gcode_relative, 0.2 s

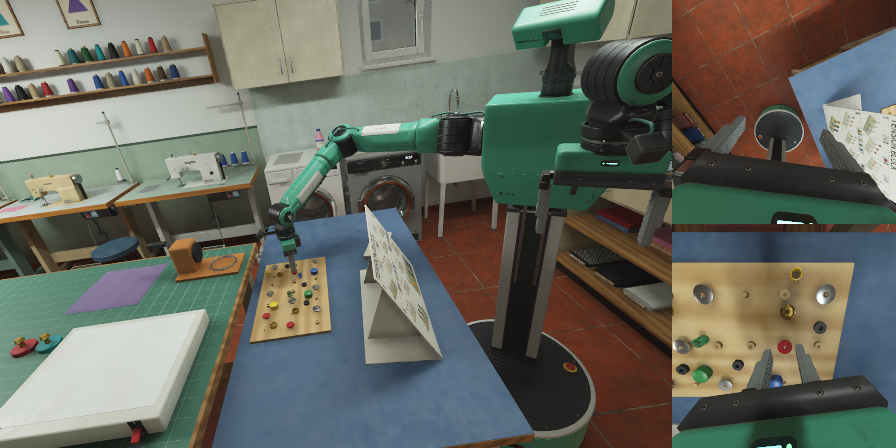R 392 -752 871, 0 0 -100, -71 -70 0, 34. L 610 50 1253, 0 0 -100, 0 -100 0, 110. Base. Camera 1142 -34 1511, -75 -50 -44, -50 86 -12

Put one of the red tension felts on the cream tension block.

T1 G91 G1 X0.3 Y-0.3 Z-0.3
